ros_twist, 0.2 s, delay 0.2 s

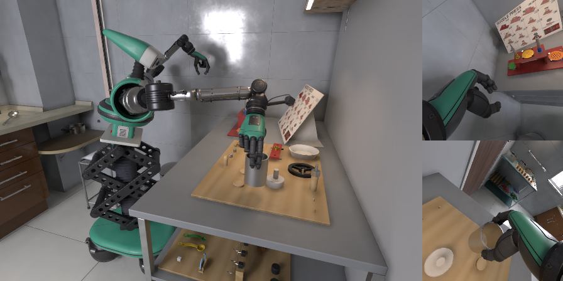R 475 -687 138, 1 0 -100, -45 -89 0, 64, tips 15 8 125, 24 87 126, 6 87 125, -10 41 56, -22 41 51. L 467 239 329, 6 0 -100, -100 0 -6, 28, tips 16 -25 124, 24 -68 126, 6 -68 125, -10 -40 66, -22 -39 59. Base. Camera 197 -1314 447, 19 92 -35, 98 -21 0

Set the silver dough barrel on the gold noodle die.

right_twist: {linear: {x: 0.086, y: 0.210, z: 0.080}, angular: {x: -0.01, y: 0.00, z: 0.50}}
right_gripper: {position: 0.049}
right_thumb: {thumb_x: 0.000, thumb_y: 0.000, thumb_z: 0.000}
right_index: {index_x: 0.000, index_y: 0.000, index_z: 0.000}
right_middle: {middle_x: 0.000, middle_y: 0.000, middle_z: 0.000}
right_ring: {ring_x: 0.000, ring_y: 0.000, ring_z: 0.000}
right_little: {little_x: 0.000, little_y: 0.000, little_z: 0.000}
left_twist: {linear: {x: 0.000, y: 0.000, z: 0.000}, angular: {x: 0.00, y: 0.00, z: 0.00}}
left_gripper: {position: 0.028}
left_thumb: {thumb_x: 0.000, thumb_y: 0.000, thumb_z: 0.000}
left_index: {index_x: 0.000, index_y: 0.000, index_z: 0.000}
left_middle: {middle_x: 0.000, middle_y: 0.000, middle_z: 0.000}
left_ring: {ring_x: 0.000, ring_y: 0.000, ring_z: 0.000}
left_little: {little_x: 0.000, little_y: 0.000, little_z: 0.000}
cmd_vel: {linear: {x: 0.000, y: 0.000}, angular: {z: 0.00}}
